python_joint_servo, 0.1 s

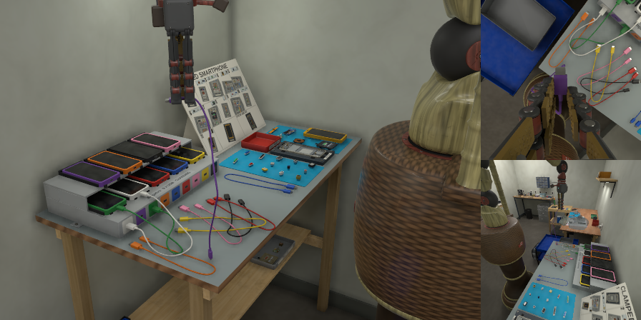R joints -30 8 22 95 0 55 -10, 505 269 410, 0 -1 -100, 64 -77 1, 14. Torso joints 417. Base. Camera -38 994 662, 45 -80 -40, -87 -50 1
arm.servo_j([-0.518, 0.142, 0.376, 1.662, -0.008, 0.966, -0.166])
arm.gripper.move(0.014)
torso.move(0.417)
base.move(0.000, 0.000, 0.000)

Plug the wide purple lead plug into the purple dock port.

arm.servo_j([-0.543, 0.188, 0.401, 1.647, -0.002, 0.905, -0.100])
arm.gripper.move(0.000)
